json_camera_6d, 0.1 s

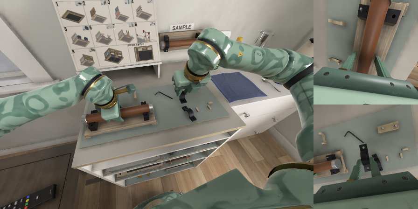R 105 -50 460, -8 37 92, 97 -17 15, 23. L -156 36 475, 2 40 91, 23 89 -40, 54. Base. Head -20 49. Camera 444, 0 -65 -76
{"right": {"position": [0.105, -0.050, 0.460], "rotation": [-0.210, -0.913, 0.350, 0.974, -0.167, 0.151], "gripper": 0.023}, "left": {"position": [-0.156, 0.036, 0.475], "rotation": [0.974, -0.215, 0.076, 0.227, 0.889, -0.396], "gripper": 0.054}, "base": [0.000, 0.000, 0.000], "head": [-0.352, 0.862]}

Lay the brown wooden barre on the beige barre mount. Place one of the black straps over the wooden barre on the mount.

{"right": {"position": [0.105, -0.050, 0.460], "rotation": [-0.211, -0.913, 0.350, 0.974, -0.167, 0.151], "gripper": 0.000}, "left": {"position": [-0.156, 0.034, 0.470], "rotation": [0.974, -0.215, 0.076, 0.228, 0.889, -0.397], "gripper": 0.054}, "base": [0.000, 0.000, 0.000], "head": [-0.351, 0.862]}
